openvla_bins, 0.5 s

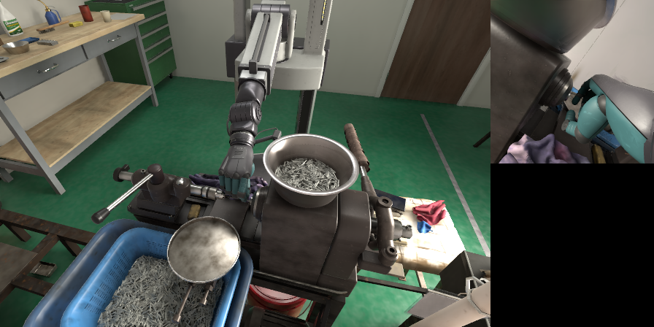R -3 93 626, 2 97 25, -20 25 -95, 1, tips 18 34 104, 19 62 105, 7 37 86, -9 31 79, -18 32 70. Camera 641, -1 -75 -66

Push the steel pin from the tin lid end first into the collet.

131 128 127 128 128 128 2 128 128 128 128 128 128 128 128 128 128 128 128 128 128 128
